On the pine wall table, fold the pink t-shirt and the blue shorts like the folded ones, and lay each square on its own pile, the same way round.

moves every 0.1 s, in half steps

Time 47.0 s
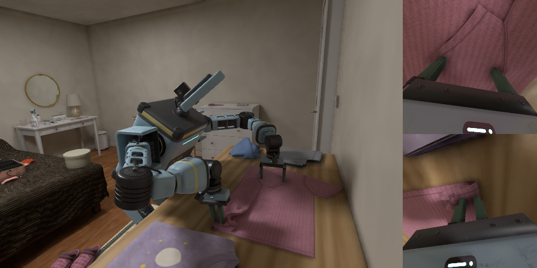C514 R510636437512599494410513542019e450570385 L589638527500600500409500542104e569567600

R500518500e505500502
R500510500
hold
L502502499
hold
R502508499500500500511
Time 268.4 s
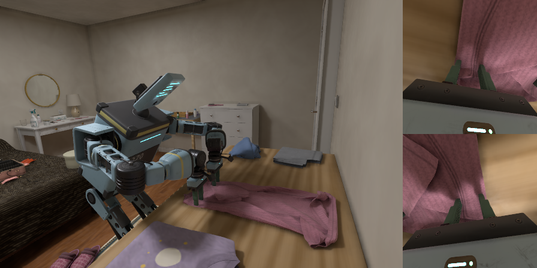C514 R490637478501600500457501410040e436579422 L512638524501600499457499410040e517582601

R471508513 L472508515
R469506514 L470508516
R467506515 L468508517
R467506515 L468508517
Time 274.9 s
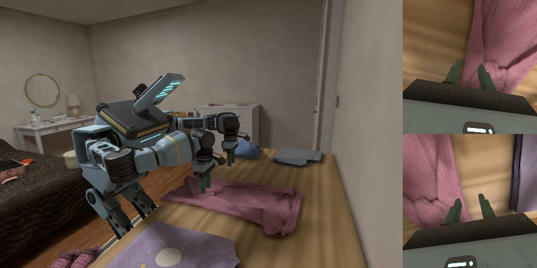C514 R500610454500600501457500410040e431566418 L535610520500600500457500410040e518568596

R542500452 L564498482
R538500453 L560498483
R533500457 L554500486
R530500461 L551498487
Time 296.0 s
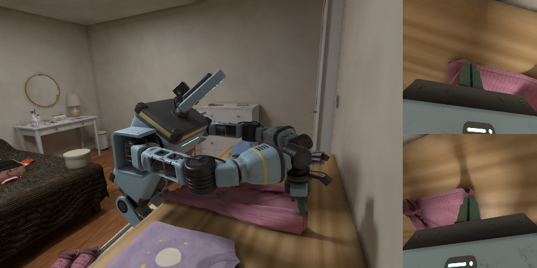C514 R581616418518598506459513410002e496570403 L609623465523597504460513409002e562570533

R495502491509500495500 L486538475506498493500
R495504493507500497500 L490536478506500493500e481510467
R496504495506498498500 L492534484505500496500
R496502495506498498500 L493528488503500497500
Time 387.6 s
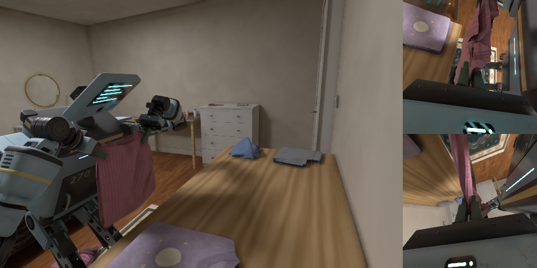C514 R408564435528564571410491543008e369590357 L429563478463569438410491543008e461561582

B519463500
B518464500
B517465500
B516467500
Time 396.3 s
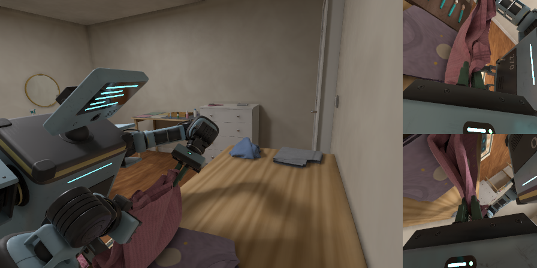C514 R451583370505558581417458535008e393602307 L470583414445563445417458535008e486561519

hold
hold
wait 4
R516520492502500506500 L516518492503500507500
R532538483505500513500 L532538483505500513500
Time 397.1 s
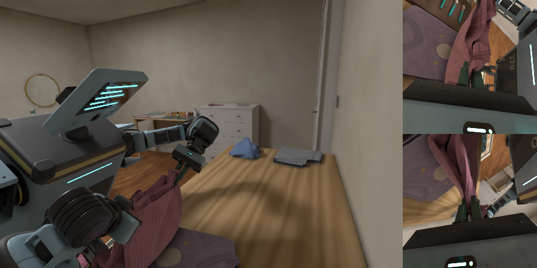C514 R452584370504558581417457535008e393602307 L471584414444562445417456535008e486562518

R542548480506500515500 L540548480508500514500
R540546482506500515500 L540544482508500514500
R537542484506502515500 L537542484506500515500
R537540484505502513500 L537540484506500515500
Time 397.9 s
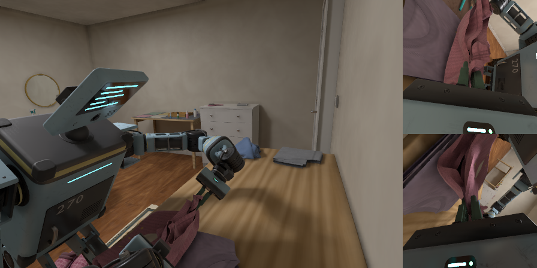C514 R468602362493550586428438530008e401605314 L487602406432554451428438531008e491571503

R535536485504500511500e523484508 L535536485506500510500
R531532486504502511500e522482507 L531532486504500511500
R520518490 L519520493
R507506497501500502500 L507506497
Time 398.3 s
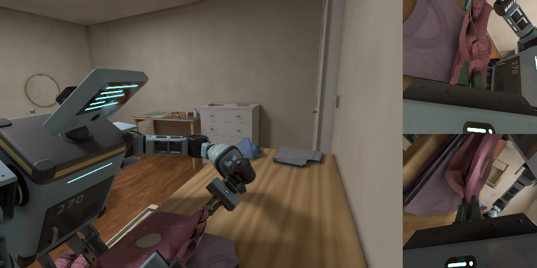C514 R475608359490547588433432528008e405602316 L493608403428550452433432529008e492575495

R500500500
hold
hold
hold
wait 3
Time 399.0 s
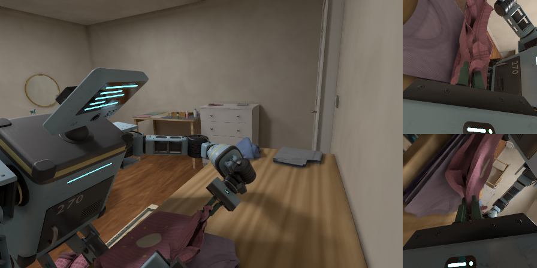C514 R475608359490547588433432528008e405602316 L493608403428551452433432529008e492575495

hold
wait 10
R511510496501500502500 L509510496501500504500
R520520490502500506500 L521520492503500507500
R527530487503500507500 L527530487505500509500
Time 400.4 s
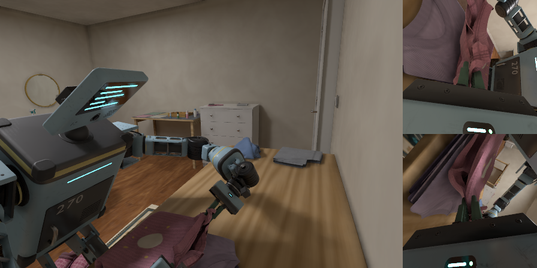C514 R477611358488546588435430528008e408601317 L496611402427549453435429528008e492576492

R531534486504500509500 L531532486505500509500
R531534486504500509500 L529534487504500509500
R527534487504500509500 L525534488504500509500
R524532489504500509500 L522530490504500509500
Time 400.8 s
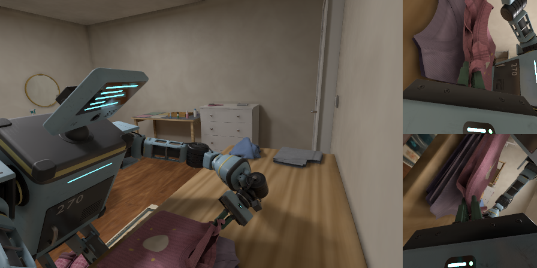C514 R484619355485542590440424525008e416597324 L502619399423545455440424526008e491581480

R518530491503500507500 L520528490504500509500
R513524495500500506500 L515524494503498507500
R509516496500500506500 L509516496
R506508498 L504508499503500501500
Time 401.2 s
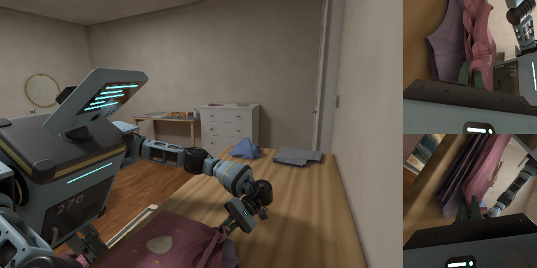C514 R486623354483539590443421524008e424591331 L505623398422543455443421524008e489584471

R502504499
hold
hold
hold
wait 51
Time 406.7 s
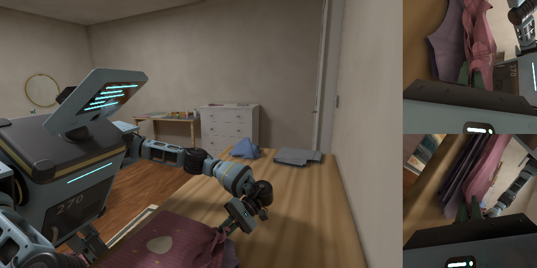C514 R486623354483540590443421524008e425590332 L505623398421543455443421524008e489584470

R503500497498500494500 L505500496498500494500
R508500493496500489500 L508500493496500489500
R509500490495500487500 L510500492493500488500
R510500492495500487500 L510500492493500488500
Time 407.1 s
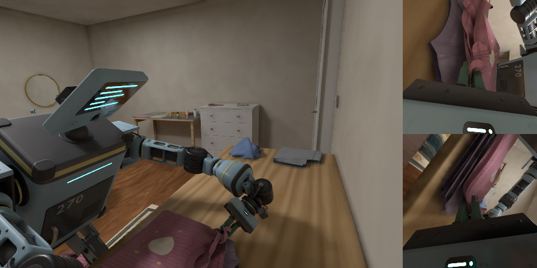C514 R488623353486543589437426526008e424590331 L506623397425547454438426527008e489583470

L507500495
hold
R501500497 L502502499
hold
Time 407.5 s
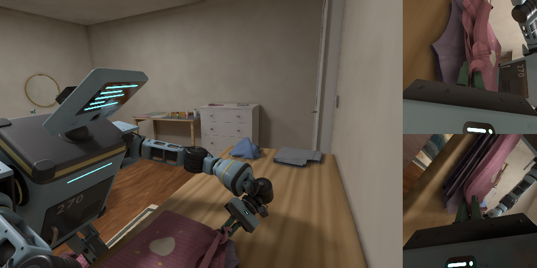C514 R488623352487544589436428527008e423590330 L507623396425548453437428527008e490583471

hold
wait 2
R500500500500500500497
hold
hold
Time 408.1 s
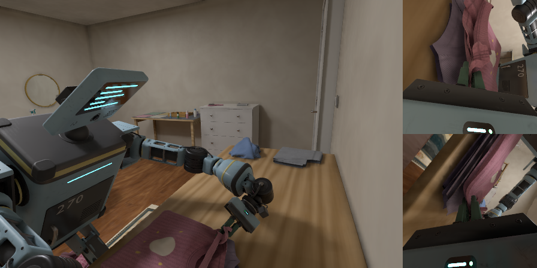C514 R488623352487544589436428527006e423590330 L507623396425548453437428527008e490583470

hold
R502500499500502500505 L502500499499500498504
hold
L500498500
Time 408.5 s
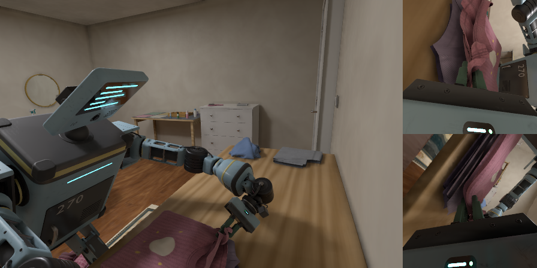C514 R488623352488544589436428527011e423591330 L507623396426548453436428527012e490582471

hold
R498498501500498500509 L501498502500500500508
hold
R500498500500500500510 L500498500500500500510
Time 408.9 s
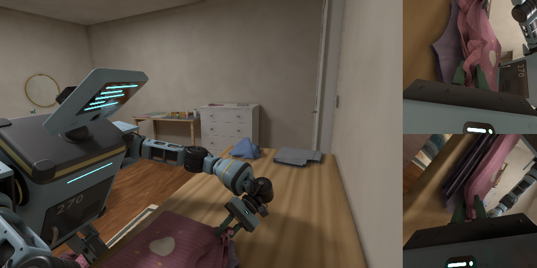C514 R488623352487544589436428527027e423590330 L507623397426548453436428527027e490582471

R499496498 L500498500
R499500496499500498504 L503498503500500500504
R500498494 L504496505
R498500488497500499500 L506496510499500498500
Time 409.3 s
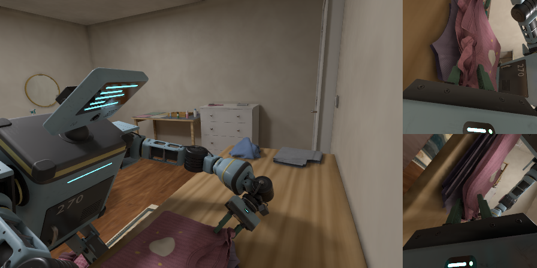C514 R488622352487545589436428527034e423591329 L508622397426548453436428528034e490582471

R494498479497500497500 L511498517499500496500
R490498469498500494500 L518500525498500494500
R488498462498500494500 L521498533498500494500
R484498459499500496500 L523498538499500496500
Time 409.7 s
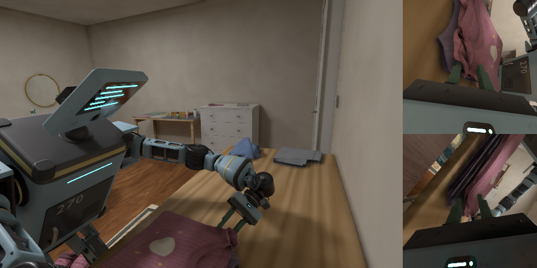C514 R486622345489547588433431528034e421590326 L512622403428550453433431528034e491581475

R484496459499500496500 L521496537499500496500
R484496463498500494500 L519496533498500494500
R486494469497500493500 L517494532497500493500
R485492472496500491500 L513492529496500491500
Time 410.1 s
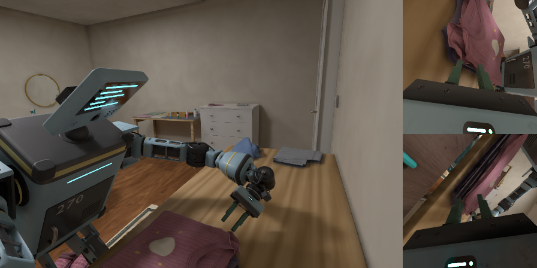C514 R483621337491549587430435529034e417590322 L516621411430553452430435530034e491580480

R486488475496500489500 L510488526496500489500
R487486477494500490500 L509486524496500489500
R488486479495500491500 L509484522496500491500
R487486483497500493500 L508486521495500493500
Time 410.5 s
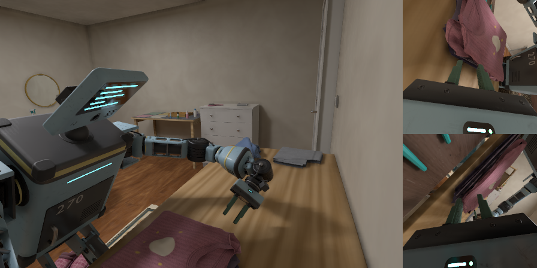C514 R480618332495553585425442532034e411591316 L518617416435556450425441531034e492577488

R490488485500500494500 L505488518496500495500
R493490488498500494500 L506490515498500494500
hold
R499498498
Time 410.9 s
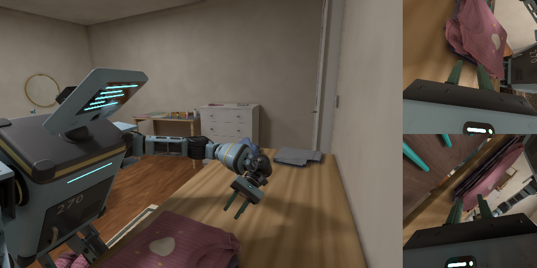C514 R478616330497554584424444533034e408591313 L519616418436558449423444532034e492576492

R500500500
hold
R500498500 L498500501
R500494500497498499500 L499494503501502497500
R498488501493498498503 L501490504502504495503
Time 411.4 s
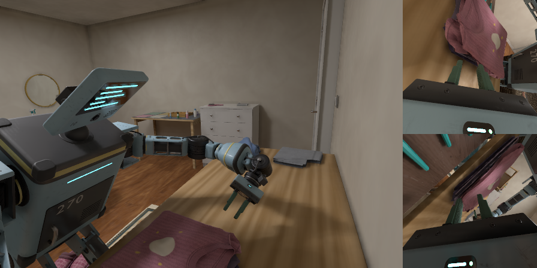C514 R478615330496555584423445533035e408591313 L518615418437559450423445533034e492576492

R498486501490498497500 L503486503504504494500
R498484501490498497500 L501488502503504492500
R498482501490496497500e494482490 L501486504505506492500
R498482501489496498500e493478488 L502484506505506492500
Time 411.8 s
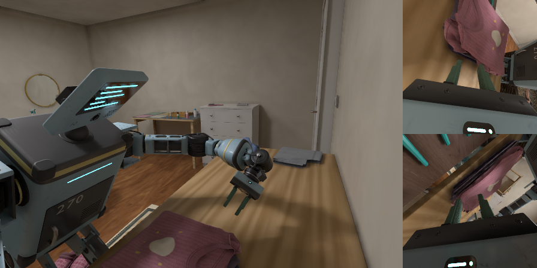C514 R478611330496561579421449535037e407589311 L519612419438564454421448534037e492573492

R496480501489496498500e493480488 L501482504505506490500
R497478503486496497500e493480488 L500482504505506490500
R497476503486496497500e493476488 L500480506505506490500
R496478501486496497500 L502480506505506490500
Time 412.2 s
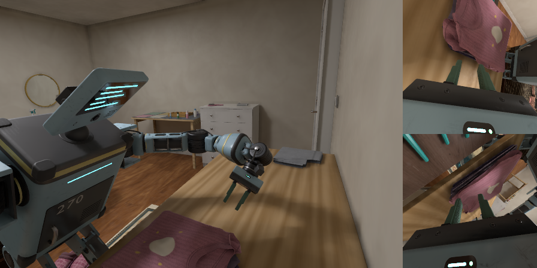C514 R477607331495569572419455538037e406584308 L519608420442570459419454536037e492569493

R495478504486496497500 L502480506506508489500
R495478504483496496503 L500482506506508487503
R495476504483496496500e491472488 L500480506506508487500
R495476504483494496500e494466490 L500480506508508486500
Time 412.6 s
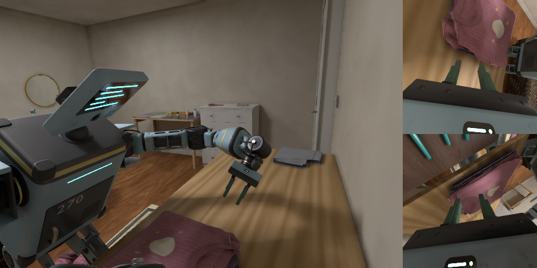C514 R476602332495578563417462541040e404580306 L519604422446577466417460539040e492564493

R495476504484488493500e498472494 L500480506508508486500
R493478505486482492500e504476499 L500484506506506487500
R492478507488476492500e507474502 L500484506506504489500
R493478509489470489500e507466502 L498482507506502489500
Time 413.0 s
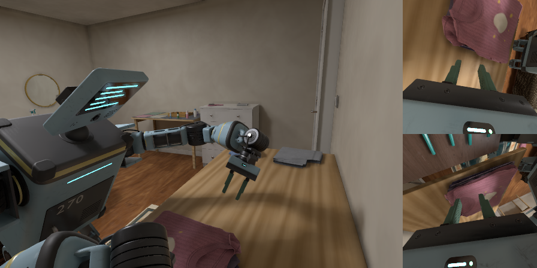C514 R475597333492584554409471531040e404574306 L519600423453583472415465540040e492560494

R494478511489466489500e505456502 L499482509506502487500
R494478513489466489503e503456503 L499484509508502486503
R495478515491466488500e508462505 L497482508508502488500
R493480516491466488500e501464504 L497482508506502489500
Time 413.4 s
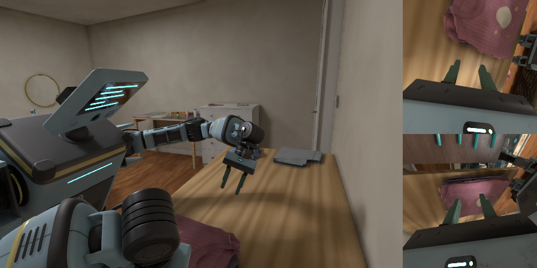C514 R473592336487588545402481508043e406565306 L519596425460589477413471540043e491556496

R492480518489464489500e502464506 L497482510506504487500
R493478522489464489500e503462507 L495484510508504486500
R494480524491466488500e505470507 L495486508508502486500
R493480522491468488500e504474505 L495484508506502489500
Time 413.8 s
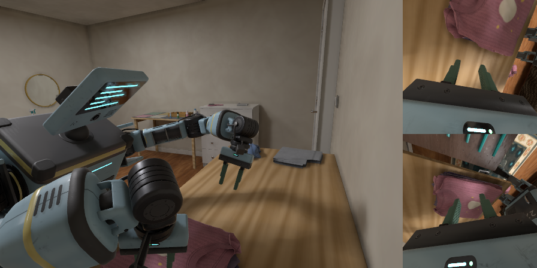C514 R472588341484593534402490484043e406557308 L518593427469593482411478540043e490552498

R493482522489468489500e500476506 L495484508506502489503
R494480524489466489503e504468509 L495484508506502487500
R493484526491466488500 L493488509506502487500
R494484528491468488500 L494488511506502489500
